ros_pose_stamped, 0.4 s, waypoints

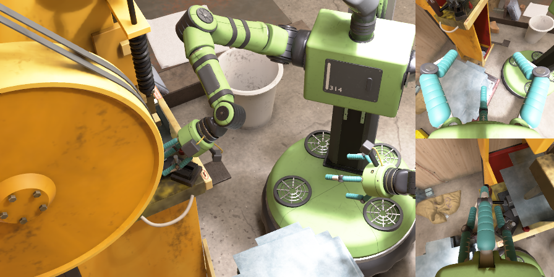R 545 -402 165, 39 -70 -59, -62 -68 40, 46. L 436 42 138, -22 -84 -50, -96 9 27, 102. Camera 1500 172 1570, -58 -27 -77, -34 94 -7
right_pose: {position: {x: 0.5449, y: -0.4019, z: 0.1650}, orientation: {x: 0.858, y: -0.242, z: 0.319, w: 0.321}}
right_gripper: {position: 0.0456}
left_pose: {position: {x: 0.4364, y: 0.0421, z: 0.1376}, orientation: {x: 0.630, y: -0.594, z: 0.238, w: 0.440}}
left_gripper: {position: 0.1020}

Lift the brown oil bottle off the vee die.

right_pose: {position: {x: 0.5665, y: -0.4529, z: 0.1232}, orientation: {x: 0.859, y: -0.234, z: 0.321, w: 0.324}}
left_pose: {position: {x: 0.4362, y: 0.0420, z: 0.1377}, orientation: {x: 0.630, y: -0.594, z: 0.238, w: 0.440}}
